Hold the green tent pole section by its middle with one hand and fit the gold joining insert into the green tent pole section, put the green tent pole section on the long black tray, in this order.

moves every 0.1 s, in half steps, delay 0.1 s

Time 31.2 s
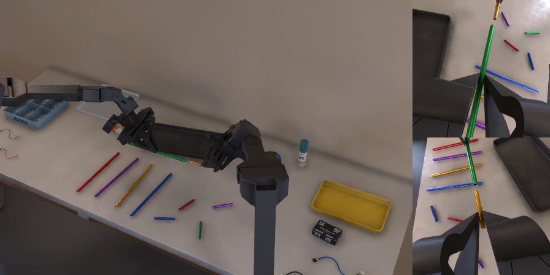C541 R500761525443578526542501591006 L464761540554582479464500407007

L505500506495498491500
L505498506495498491500
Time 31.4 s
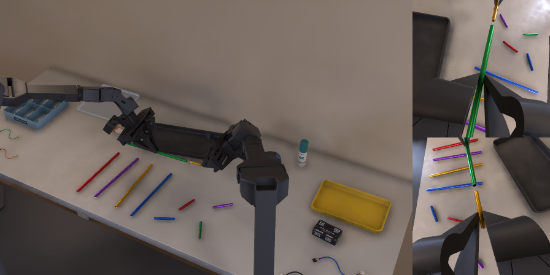C541 R500761525443578526542501591006 L465762540555580478463499407007

hold
R496486508
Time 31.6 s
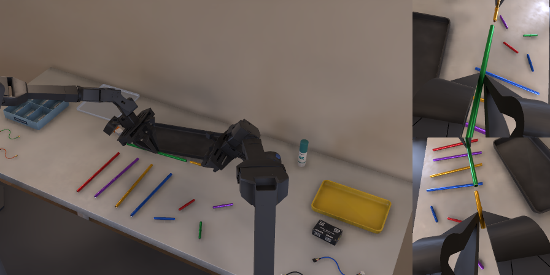C541 R499761525443578526542501591006 L465762540557579477464499407007

hold
hold
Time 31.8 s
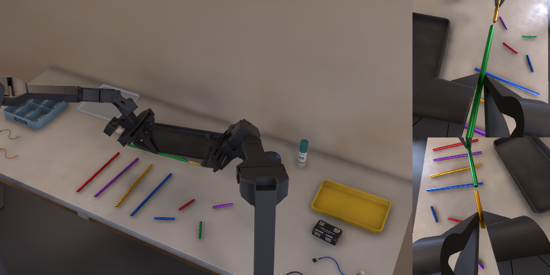C541 R499761525443578526542501591006 L465762540557579477464499407007

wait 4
R495486509
R493486513
R490486513
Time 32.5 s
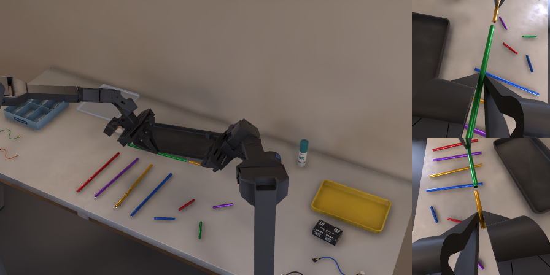C541 R499761526443578526542501591006 L465762540557579476464498407007

R490486513
hold
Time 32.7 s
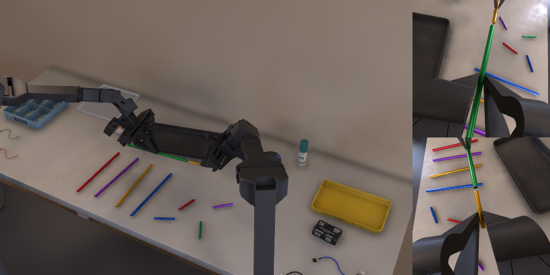C541 R499761526443578526543501591006 L465763540557579476464498407007

hold
hold
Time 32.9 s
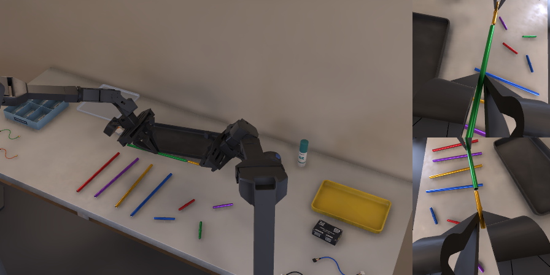C541 R498761526443578526542501591006 L465763540557579476464498407007

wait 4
R496484511
hold
R494486512
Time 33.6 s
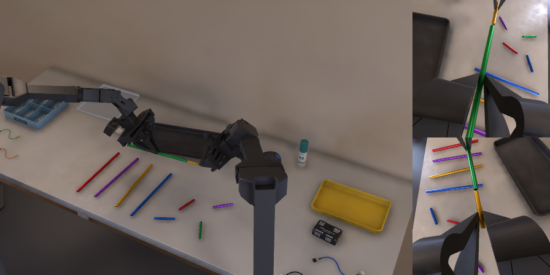C541 R498761526443578526542501591006 L465763540557579476464498407007

R494486512
R493484513
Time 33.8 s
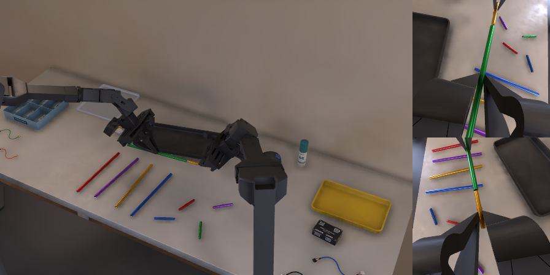C541 R498761527443578526542501591006 L465763540557579476464498407007

hold
R493484511
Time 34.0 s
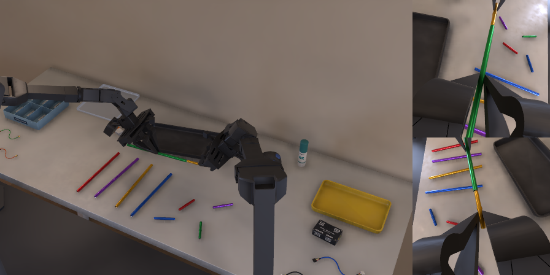C541 R497761527443578526542501591006 L465763540557579476464498407007

R493484511
hold
R490484510
R492484509
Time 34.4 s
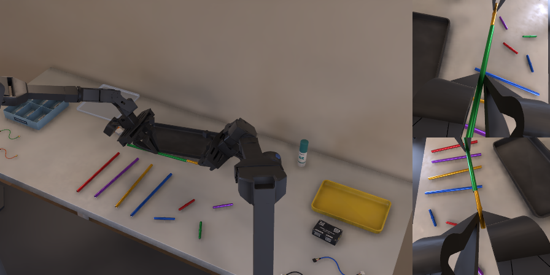C541 R497761527443578526543501590006 L465763541557579477464498407007

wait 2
R501484504
R512484498
R527486491
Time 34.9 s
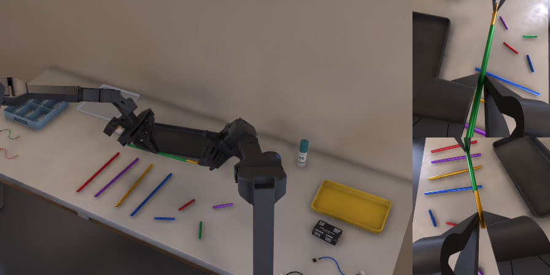C541 R497761527443578526543501590006 L465763541557579477464498407007

R539486484
R542480482
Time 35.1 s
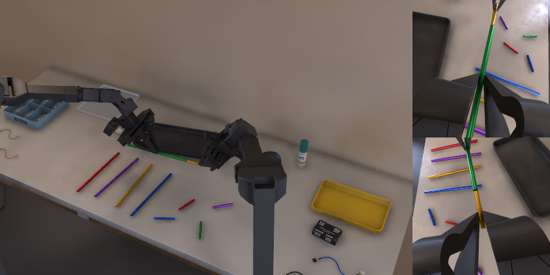C541 R499763527443578525542501591006 L465763541557579477464498407007

R534472485
R515466493
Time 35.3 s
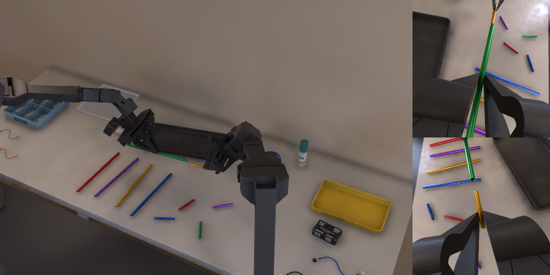C541 R503764525443578525542502591006 L465763541557579477464498407007

R497466500
R484466505
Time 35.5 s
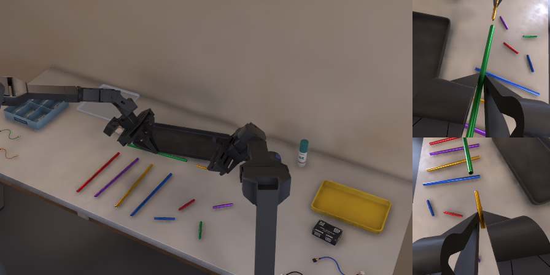C541 R504764525443578525543502590006 L465763541557579477464498407007

R478466510
R474466513
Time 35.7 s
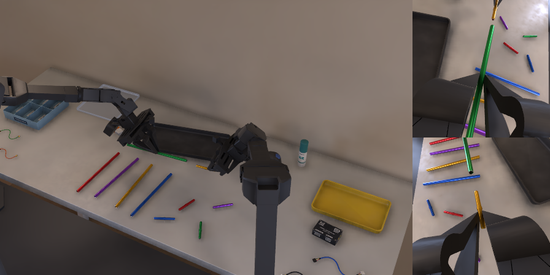C541 R503764524443578525543503590006 L465763541557579477464498407007

R477466519
R481468518
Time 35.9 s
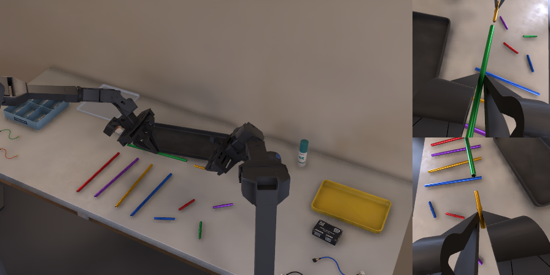C541 R501763525443578525542503591006 L465763541557579477464498407007

R485474517
hold
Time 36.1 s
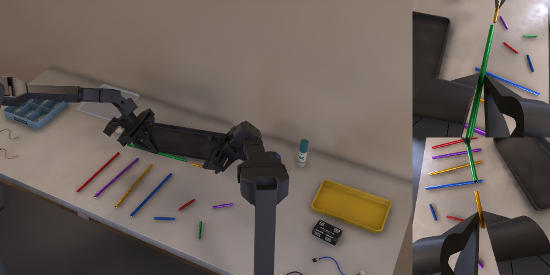C541 R500762525443578525542502591006 L465763541557579477464498407007

L504490499499500496500
hold
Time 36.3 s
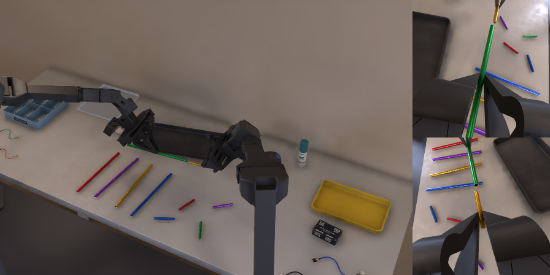C541 R499761526443578526542501591006 L465763541557579477464498407007

hold
hold
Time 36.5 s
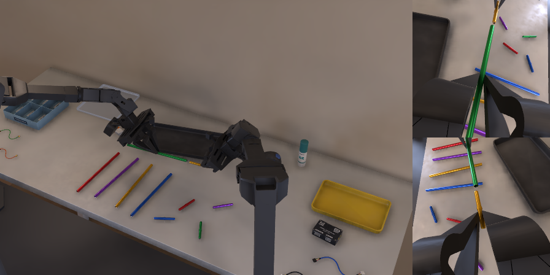C541 R499761526443578526542501591006 L465763540557578476464498407007

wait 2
R496484511
R493484513
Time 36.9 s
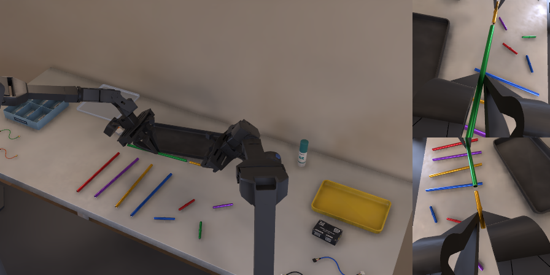C541 R499761526443578526542501591006 L465763540557578476464498407007

R490482513
R490482513
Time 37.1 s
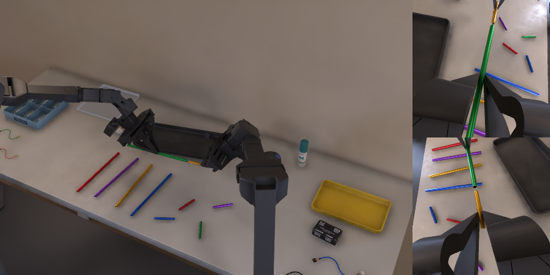C541 R499761526443578526543501590006 L465763540557578476464498407007

hold
R495484509
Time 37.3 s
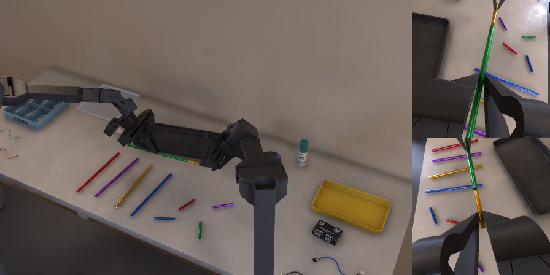C541 R498761527443578526542501591006 L465763540557578476464498407007

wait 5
R496484508
R495486509
R493486511
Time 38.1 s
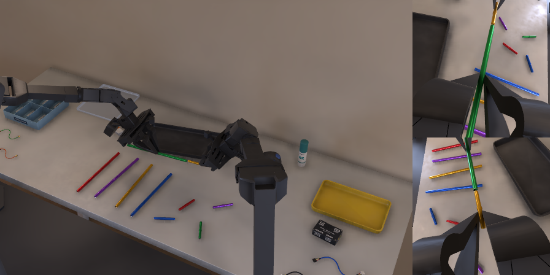C541 R498761527443578526542501591006 L465763540557578476464498407007

R493486511
R493484511
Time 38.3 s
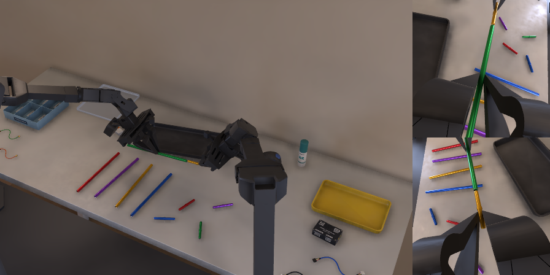C541 R498761527443578526542501591006 L465763540557578476464498407007

R493484511
R493484511
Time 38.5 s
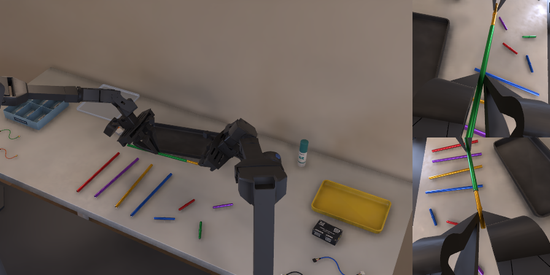C541 R497761527443578526542501591006 L465763540557578476464498407007

R493484511
R493484511
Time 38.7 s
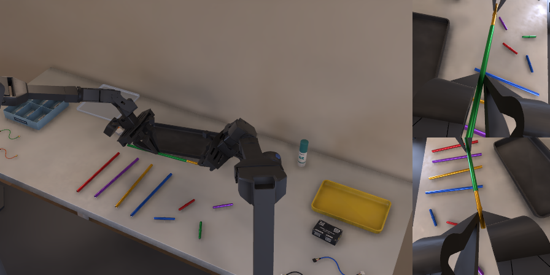C541 R497761527443578526542501591006 L465763540557578476464498407007

R492484509
hold
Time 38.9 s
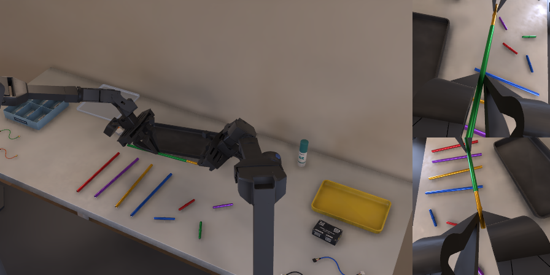C541 R497761527443578526542501591006 L465763540557578476464498407007

hold
hold
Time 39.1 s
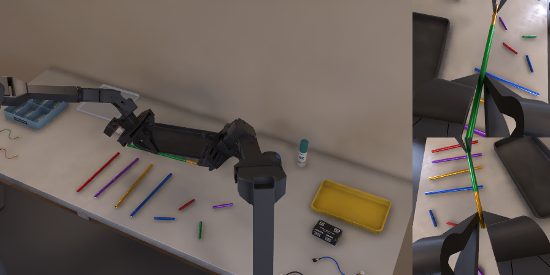C541 R496761527443578526542501591006 L465763540557578476464498407007

hold
R493482511
R487482513 L504488499
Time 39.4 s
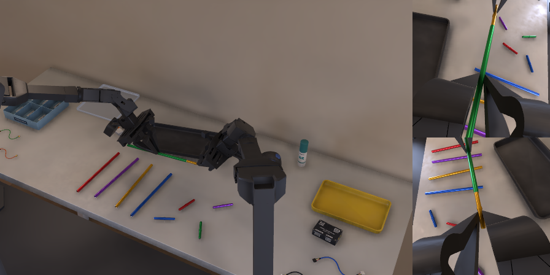C541 R496761527443578526542501591006 L465763540557578476464498407007

R480482514505500503500 L503488497
R473482514 L505488496
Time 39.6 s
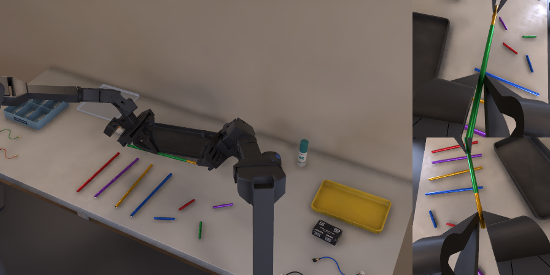C541 R495761528443578526542501591006 L465763540557578476464498407007

R470482514 L505488493500500497500
R464482513505498503500 L507488489500502497500
